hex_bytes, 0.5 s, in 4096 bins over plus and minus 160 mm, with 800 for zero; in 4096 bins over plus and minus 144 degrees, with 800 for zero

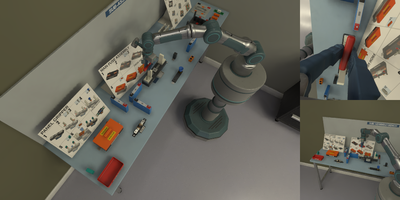R 36 1077 846, 1 100 -1, -79 1 61, 17. Base. Camera 1334, 5 88 47, 100 -6 0

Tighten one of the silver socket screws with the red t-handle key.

8028017E78018027D5FFF800800800
